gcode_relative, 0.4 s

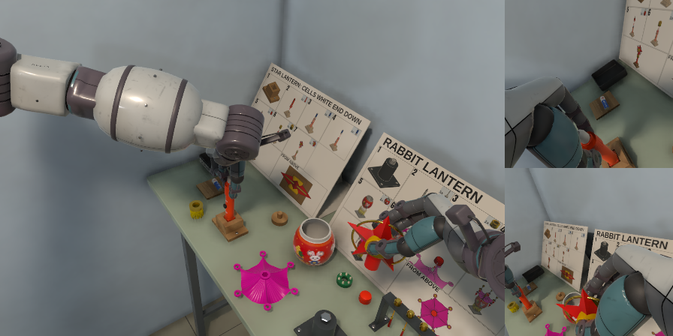R 661 -254 272, -2 71 -71, 100 3 0, 28, tips 22 32 153, 30 80 154, 6 80 154. L 770 123 143, 0 -1 -100, -52 -86 1, 10, tips 22 -35 153, 24 -75 155, 9 -56 78. Base. Camera 156 -290 770, 69 39 -61, 49 -87 0

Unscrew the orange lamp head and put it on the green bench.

T1 G91 G1 X0.0 Y0.0 Z0.0 A0.0 B0.0 C0.0 S12.7
T2 G91 G1 X-0.6 Y-0.2 Z0.1 A0.1 B0.0 C9.3 S0.0
